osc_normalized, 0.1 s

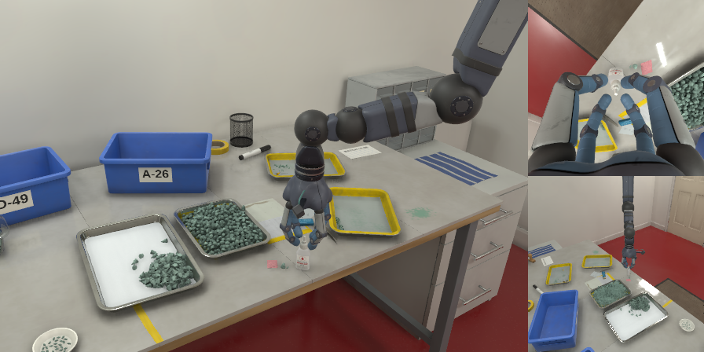R 213 268 832, 0 0 -100, 100 -8 0, 33, tips 0 -27 147, 21 0 147, 0 22 147, -22 0 147. Base. Camera -489 855 1427, 74 -50 -44, -55 -83 2

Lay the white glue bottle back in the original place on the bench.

[0.000, 0.000, 0.000, 0.000, 0.000, 0.000, 0.70, 0.000, 0.011, -0.012, -0.051, 0.000, -0.021, 0.000, -0.049, -0.024, 0.050, 0.000, -0.024, 0.000, 0.000, 0.000]
